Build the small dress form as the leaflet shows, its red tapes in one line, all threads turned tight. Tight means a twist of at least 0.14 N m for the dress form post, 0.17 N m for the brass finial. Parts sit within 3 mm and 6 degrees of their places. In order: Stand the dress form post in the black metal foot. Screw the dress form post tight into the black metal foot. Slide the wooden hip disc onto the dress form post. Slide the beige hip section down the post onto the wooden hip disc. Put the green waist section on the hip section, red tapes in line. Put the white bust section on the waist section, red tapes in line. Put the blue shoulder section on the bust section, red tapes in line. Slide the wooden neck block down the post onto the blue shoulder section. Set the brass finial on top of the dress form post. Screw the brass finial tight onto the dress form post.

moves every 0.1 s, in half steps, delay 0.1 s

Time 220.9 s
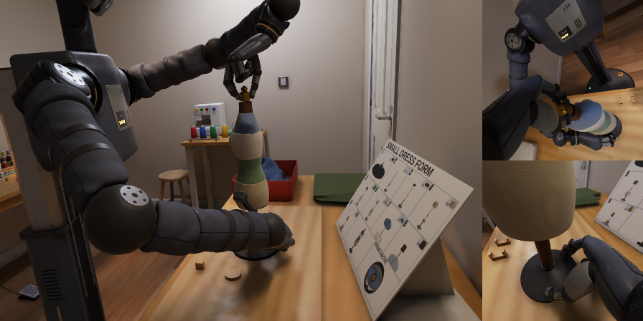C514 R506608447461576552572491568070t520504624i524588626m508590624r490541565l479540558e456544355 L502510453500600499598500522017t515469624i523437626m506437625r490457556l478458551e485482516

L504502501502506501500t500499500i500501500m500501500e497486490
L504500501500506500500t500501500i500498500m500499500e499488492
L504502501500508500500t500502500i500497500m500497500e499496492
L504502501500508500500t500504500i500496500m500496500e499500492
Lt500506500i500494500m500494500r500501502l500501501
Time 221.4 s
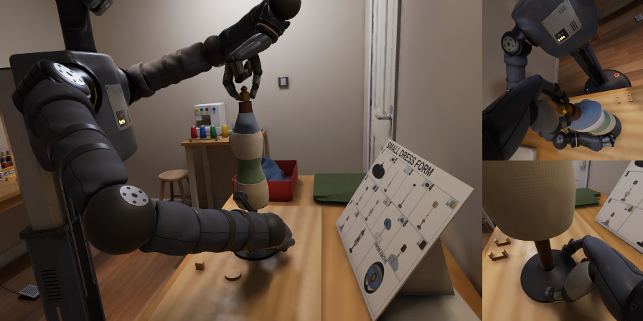C514 R506608447461576552572491568070t520504624i524588626m508590624r490541565l479540558e456544355 L502510453500600500599500516021t516471624i524435626m506434625r490457556l478458551e484480514

L503500500500494500500m500496500r500503503l500502504
L502502501500478500500i500498500m500499500r500502506l501503504
L502502504500444500500r500501505l501501505
L502500504500410500500r500501504e498494596
L502500504499396502500r500501503l500500503e487484610
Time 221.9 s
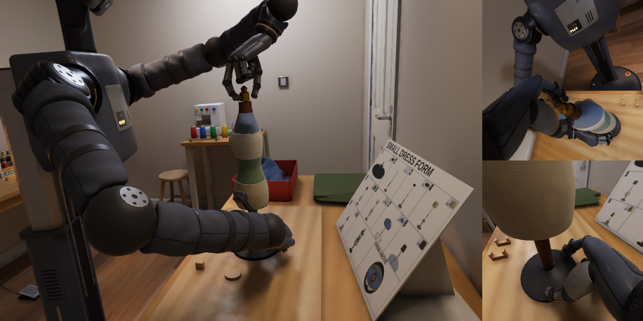C514 R506608447461576552572491568070t520504624i524588626m508590624r490541565l479540558e456544355 L502510453501600501585499553031t516476624i524430626m506431625r490460563l478460557e484480526

L502500504499394502500t499500500r500500502
L502500501497392500500r500500502l500500502e466464599
L500500500498392499500
L499500502498396499500r500500501l501500501e449430562
L500500500497402500500
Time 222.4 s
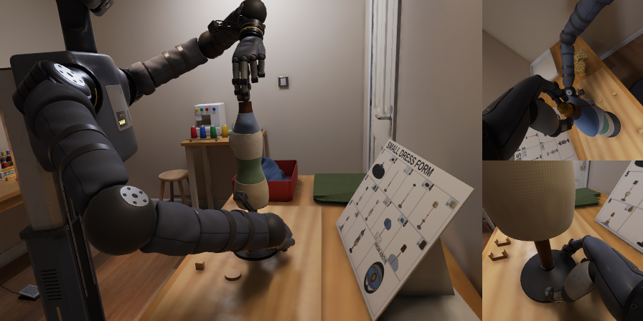C514 R506608447461576552572491568070t520504624i524588626m508590624r490541565l479540558e456544355 L502510453500600501500499600031t515476624i524430626m506431625r490460566l478460559e474467550

L501500498497406500500e435400507
L501500498500408500500
L500500497500408500500
L501500498500408500500e417392421
L503500500500406500500
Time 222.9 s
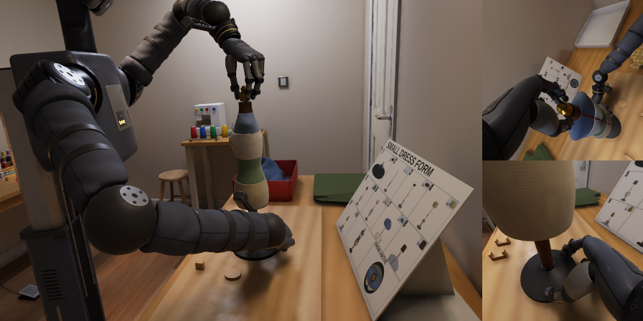C514 R506608447461576552572491568070t520504624i524588626m508590624r490541565l479540558e456544355 L501510453500600500429500570031t515476624i524430626m506431625r490460566l479461559e459445545

L504500498500400500500e452446407
L502502497500394500500e500490423
L505502496498392499500e528514429
L507502498500394500500e541528426
L504502498499394502500e555546429
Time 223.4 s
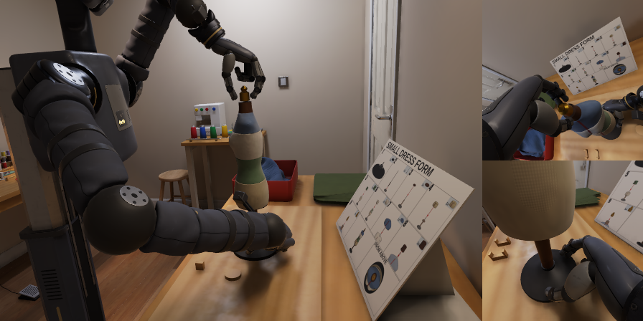C514 R506608447461576552572491568070t520504624i524588626m508590624r490541565l479540558e456544355 L501510453501600499402501481031t515476624i524430626m506431625r490460566l479461559e451433522

L501502496499392502500e568566436
L502502497500392503500e574582441
L503504500500392503500e569590444
L503506502500394503500e535562439
L502504501499414504500e499522444
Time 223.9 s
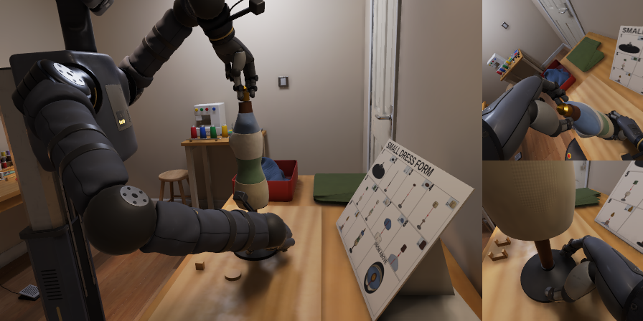C514 R506609447461576552572491568070t520504624i524588626m508589624r490541565l479540558e456544355 L502510452501600500475500403031t515476624i524430626m506431625r490460566l479461559e468453502

L500500500500456503500
L500500500
L502502501499500502500
hold
Lt500495500i500507500m500505500
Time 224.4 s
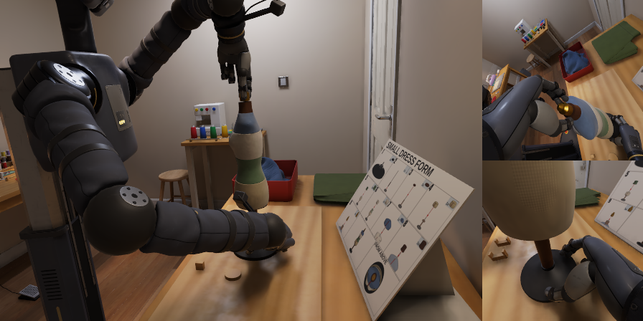C514 R506609447461576552572491568070t520504624i524588626m508590624r490541565l479540558e456544355 L501510452501600500494500400031t515476624i524430626m506431625r490460566l479461559e467454498

hold
Lt500495500i500507500m500505500
Lt500495500i500505500m500506500
Lt500496500i500502499m500501500
Lt500499500i499504499m500502499
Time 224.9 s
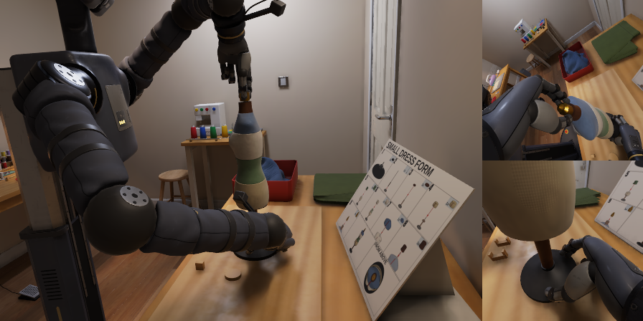C514 R506608447461576552572491568070t520504624i524588626m508590624r490541565l479540558e456544355 L501510452500600500494500400019t515470625i524437626m506436626r490460566l479461559e467454498

Lt501495498i499506498m500503498r500499499l500500499
Lt501491497i499508498m500506498r500500497l500500497
L503502500500518500500t501490497m500506498
L502502501500558500500r500500497l501500497e519506542
L502502501500592500500r500500497
L503502502499604502500r500500497l501499498
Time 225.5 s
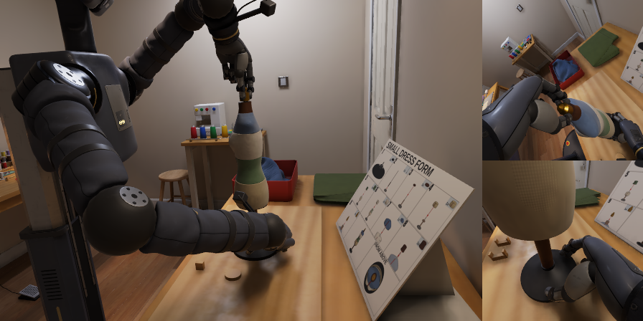C514 R506609447461576552572491568070t520504624i524588626m508590624r490541565l479540558e456544355 L501510452500600500465500406016t515469624i524438626m506437625r490460562l479460556e469454502

L502500501500606500500r500500497l500500498
L502502501500606500500e500490590
L502502501500606500500r500499497l500500498
L500502503500606500500
L500502503500604500500
